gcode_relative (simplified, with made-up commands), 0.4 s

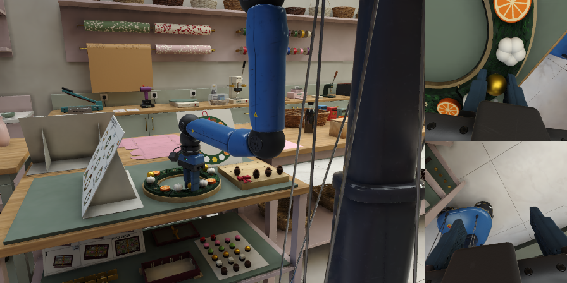R 554 -414 210, 0 0 -100, 0 -100 0, 94. L 310 400 60, 0 0 -100, -78 -63 0, 28. Base. Camera -683 404 466, 97 -8 -24, -8 -100 -1

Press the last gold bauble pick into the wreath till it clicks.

T2 G91 G1 X-0.2 Y0.0 Z4.7 A0.0 B0.0 C0.0 S0.0
M100 (base) 0.3 0.2 0.0
